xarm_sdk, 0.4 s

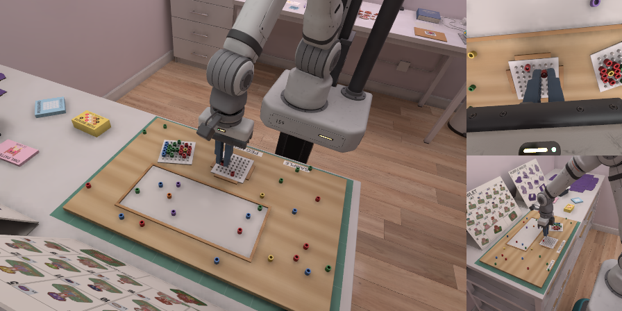R 507 -92 60, -1 0 -100, 6 -100 0, 9. Camera 944 99 528, -68 -26 -69, -43 90 8
arm.set_servo_cartesian([506.9, -92.4, 59.9, 179.8, 0.4, 3.7])
arm.set_gripper_position(70)

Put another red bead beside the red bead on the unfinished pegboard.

arm.set_servo_cartesian([508.1, -75.2, 50.1, 180.0, 0.3, 3.7])
arm.set_gripper_position(49)
